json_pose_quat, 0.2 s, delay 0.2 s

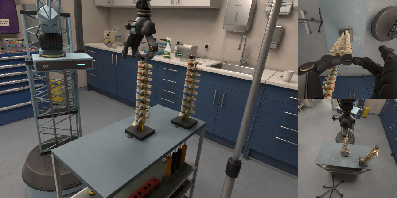R 708 311 397, -1 2 -100, -97 -25 0, 25, tips 0 -25 158, 30 95 176, 0 23 159, -30 95 177. Camera 1521 -140 557, -79 49 -36, 50 86 6
{"arm": {"position": [0.708, 0.311, 0.397], "rotation": [0.004, -0.792, 0.611, 0.008], "gripper": 0.025, "thumb": [0.000, -0.025, 0.158], "index": [0.030, 0.095, 0.176], "middle": [0.000, 0.023, 0.159], "ring": [-0.030, 0.095, 0.177]}}

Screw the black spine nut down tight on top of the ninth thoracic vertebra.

{"arm": {"position": [0.708, 0.311, 0.392], "gripper": 0.010, "thumb": [0.000, -0.022, 0.156], "middle": [0.000, 0.018, 0.158]}}
